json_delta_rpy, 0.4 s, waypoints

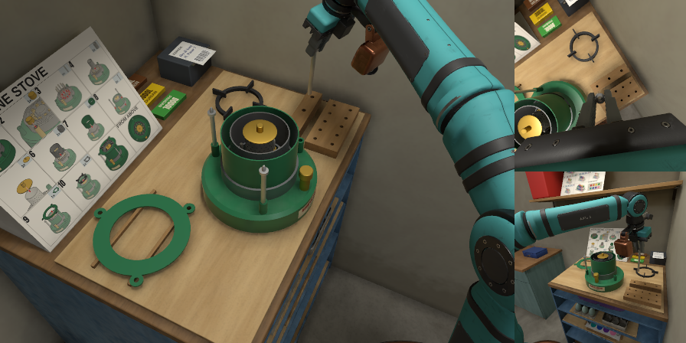R 410 -604 268, 28 -20 -94, -58 -82 0, 17. Camera 366 248 827, 13 -64 -75, -98 -20 0

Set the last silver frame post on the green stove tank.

{"arm": {"position": {"x": 2.1, "y": 116.2, "z": -8.4}, "rotation": {"roll": 0.2, "pitch": 0.0, "yaw": 0.2}, "grip": 0.09}}
